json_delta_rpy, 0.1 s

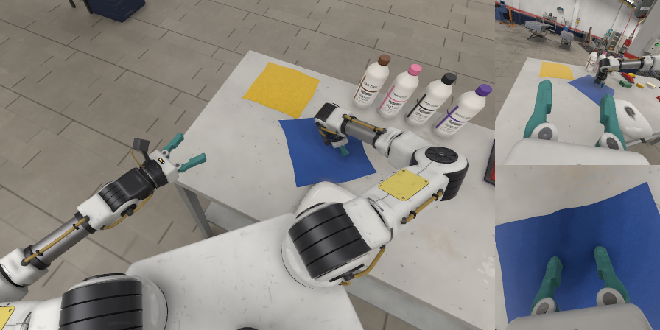R 384 -489 17, -7 -48 -87, -99 14 0, 49. L 380 3 237, 46 -89 -7, -89 -46 2, 72. Camera 3 -22 772, 47 -15 -87, -31 -95 0

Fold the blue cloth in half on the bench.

{"right": {"position": {"x": 4.6, "y": 18.1, "z": 0.1}, "rotation": {"roll": 0.1, "pitch": -0.1, "yaw": 0.4}}, "left": {"position": {"x": 0.1, "y": 0.5, "z": 0.0}}}
